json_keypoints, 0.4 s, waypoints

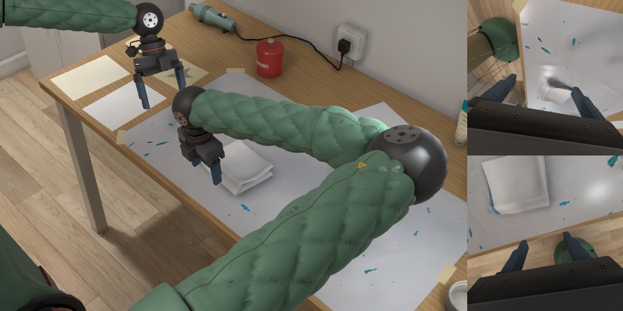R 641 181 122, 13 -1 -99, -8 -100 0, 70. L 735 446 138, -17 -43 -89, 99 -7 -15, 110. Camera 36 -527 1070, 50 51 -70, 71 -70 0
{"right": {"points": [626.0, 181.9, 240.7, 644.5, 225.6, 121.7, 637.5, 135.8, 121.6]}, "left": {"points": [755.2, 497.4, 243.9, 798.7, 440.7, 127.7, 670.7, 450.3, 147.7]}}

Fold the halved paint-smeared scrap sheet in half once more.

{"done": true}
